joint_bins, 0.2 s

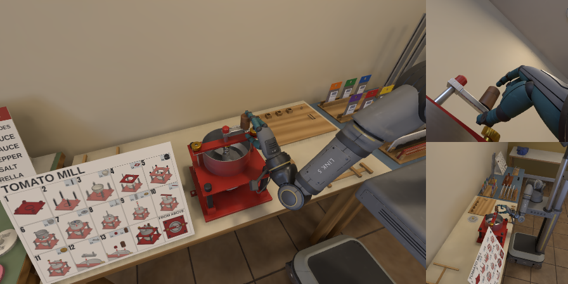R joints -65 56 8 95 -131 108 150, 384 433 1051, 98 12 -13, 13 1 99, 43, tips 13 1 105, 13 77 105, 6 36 62. Torso joints 587. Base. Camera -19 644 1409, 71 -18 -68, -30 -95 -6

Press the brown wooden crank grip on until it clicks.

130 106 143 144 144 114 118 136 128 128 128 128 128 128 128 128 128 128 128 128 128
